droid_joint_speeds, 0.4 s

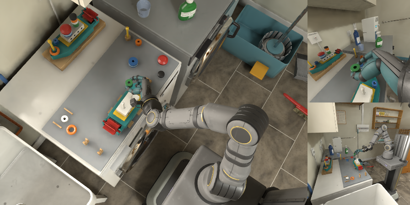R joints 71 24 68 134 50 -48 19, 521 -114 172, 81 12 -57, 15 -99 0, 13, tips 12 22 104, 13 56 105, 6 38 53. Torso joints 578. Base. Camera 244 220 1264, 14 -28 -95, -82 -57 5

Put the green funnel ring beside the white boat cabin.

[-0.33, 0.08, 0.02, 0.10, 0.17, -0.34, 0.09, 1.00, 0.000, 0.000, 0.000, 0.000, 0.000, 0.000, 0.000, 0.000, 0.000, 0.001, 0.000, 0.000, 0.000]
